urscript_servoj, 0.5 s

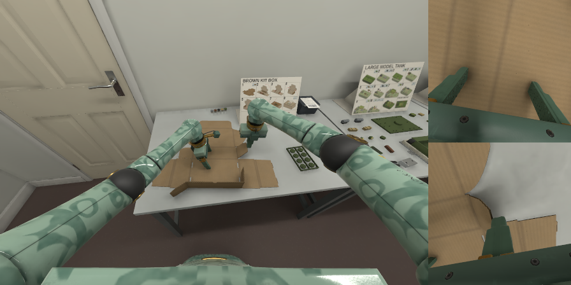R joints 71 17 -74 54 98 -100 66, 583 -170 872, -1 -1 -100, 0 -100 1, 0. L joints 51 2 -43 53 75 -96 -32, 543 28 817, -1 -31 -95, -100 2 0, 95. Torso joints 366. Base. Head 0 49. Camera 131 -1 1400, 66 0 -75, 0 -100 0
servoj([1.2448, 0.3014, -1.2947, 0.9357, 1.7032, -1.7508, 1.1484]) # right
rq_move(255) # right
servoj([0.8985, 0.0313, -0.7566, 0.9240, 1.3131, -1.6784, -0.5542]) # left
rq_move(35) # left
set_torso([0.366])
set_base([0.000, 0.000, 0.0000])
set_head([0.0022, 0.8492])

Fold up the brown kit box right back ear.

servoj([1.2428, 0.2193, -1.2549, 0.8844, 1.7189, -1.7014, 1.1358]) # right
servoj([0.8870, 0.0245, -0.7655, 0.8906, 1.2842, -1.6324, -0.5893]) # left
rq_move(32) # left
set_torso([0.365])
set_base([0.000, 0.000, 0.0002])
